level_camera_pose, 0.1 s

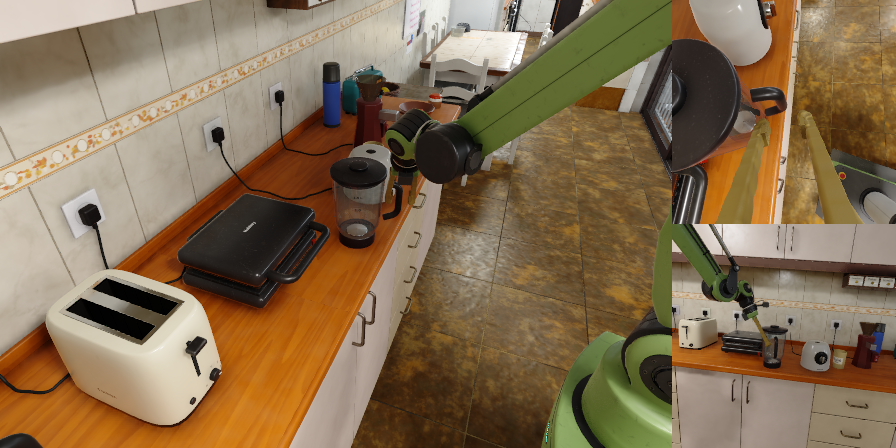R 159 560 916, 5 87 49, 99 0 -11, 39. Camera 728, 0 57 82, 100 0 0
R540640479505587549599500489039

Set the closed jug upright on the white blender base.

R540643483
